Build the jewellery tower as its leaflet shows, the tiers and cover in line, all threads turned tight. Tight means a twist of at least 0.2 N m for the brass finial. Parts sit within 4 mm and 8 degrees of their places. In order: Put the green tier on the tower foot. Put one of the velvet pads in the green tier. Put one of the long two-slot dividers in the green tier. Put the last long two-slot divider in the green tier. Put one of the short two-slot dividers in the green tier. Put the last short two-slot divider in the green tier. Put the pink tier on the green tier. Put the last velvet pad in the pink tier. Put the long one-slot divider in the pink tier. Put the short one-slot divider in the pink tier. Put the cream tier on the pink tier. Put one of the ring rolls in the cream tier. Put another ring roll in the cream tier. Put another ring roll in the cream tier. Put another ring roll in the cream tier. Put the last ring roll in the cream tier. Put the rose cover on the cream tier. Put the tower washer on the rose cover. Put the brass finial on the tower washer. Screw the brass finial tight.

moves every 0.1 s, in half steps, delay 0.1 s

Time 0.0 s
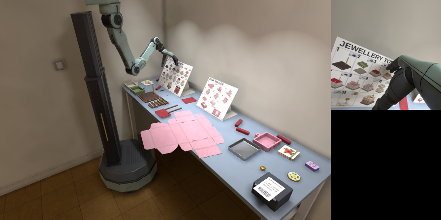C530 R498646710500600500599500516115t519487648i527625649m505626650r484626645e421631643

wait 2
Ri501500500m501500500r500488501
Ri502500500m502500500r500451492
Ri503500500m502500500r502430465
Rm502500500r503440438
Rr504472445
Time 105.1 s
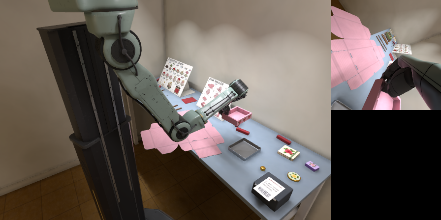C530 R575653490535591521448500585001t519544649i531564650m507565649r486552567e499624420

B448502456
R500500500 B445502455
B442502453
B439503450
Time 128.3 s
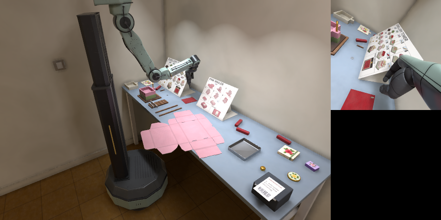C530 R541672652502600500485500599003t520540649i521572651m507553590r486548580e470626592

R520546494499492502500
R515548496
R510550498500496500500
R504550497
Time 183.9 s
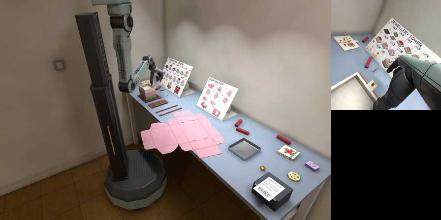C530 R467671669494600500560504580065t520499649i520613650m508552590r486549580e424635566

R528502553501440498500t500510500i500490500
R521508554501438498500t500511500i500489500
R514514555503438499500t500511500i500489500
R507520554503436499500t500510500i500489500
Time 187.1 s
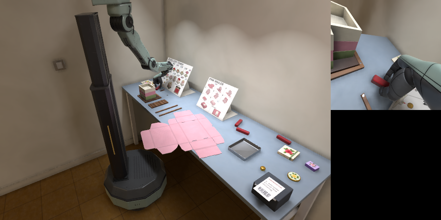C530 R467702710500600500414500551010t520536649i520578650m508552590r486548580e457616628

Rt499500500
Rt500503499i500497499m500500499
Rt500506498i500495498m500500496r500500497
R500498500t501508498r500500496
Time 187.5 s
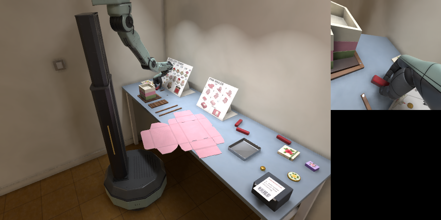C530 R467702710500600500414500551008t519537649i521576650m508552589r486548580e457616628

R500488500t501508498i501494499m500500496
R500478500m500500496r500500497
R500472500m500500496r500500497
R500472500m500500496r500500497
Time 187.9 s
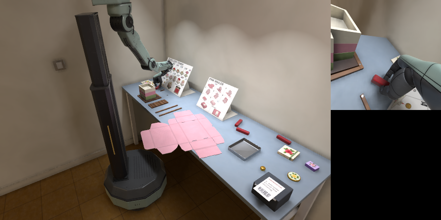C530 R467699710500600500414500551007t520538649i521577650m508552584r486548575e456617627

R500484500m500500496r500501497
R500496500
Rt501506499m500501497r500501497
hold
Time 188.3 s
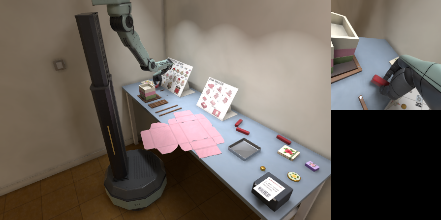C530 R467696710500600500414500551007t520538649i521577650m508553579r486549571e456618626

hold
R495482491501502503500
R491464482503506504500
R486452473506510505500
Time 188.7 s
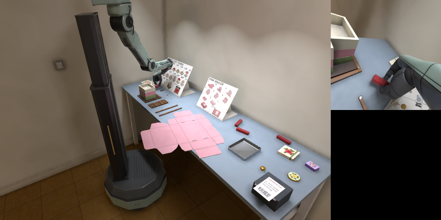C530 R467695710499600500414499551008t520538649i521577650m508554578r486550570e455619625

R481444466507512508500
R476438462509512509500
R474432461508514511500
R474428457508514511500
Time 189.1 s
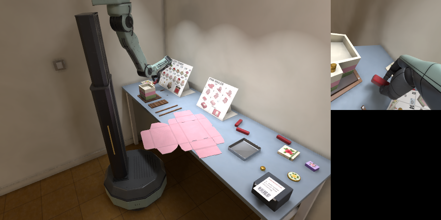C530 R463682703495600507419492558008t520538649i521577650m508554578r486550570e449627612

R473424454510516511500
R470420452512516512500
R467416449512516512500
R468414447512518512500
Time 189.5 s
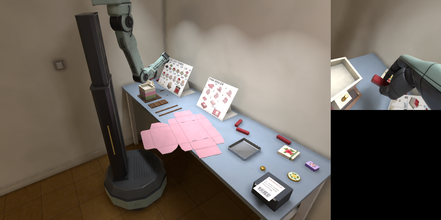C530 R456666694489598516427481566008t520538649i521577650m508554578r486550570e442632598

R468412447513518510500
R467414449513518510500
R465414448515518511500
R465412448515518511500
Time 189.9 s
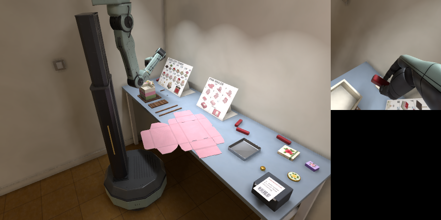C530 R449646683485595528439469573008t520538649i521577650m508554578r486550570e434635584

R467416449514516509500
R470422452514514509500
R475438464510512507500
R484460477506508505500
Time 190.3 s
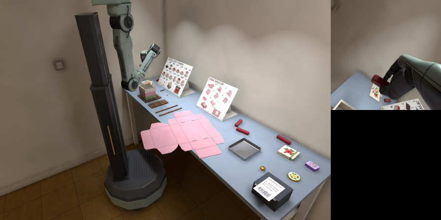C530 R441626671483589542452456576008t520538649i521577650m508554578r486550570e424636571

R492480489503504504500
R497494496
hold
hold
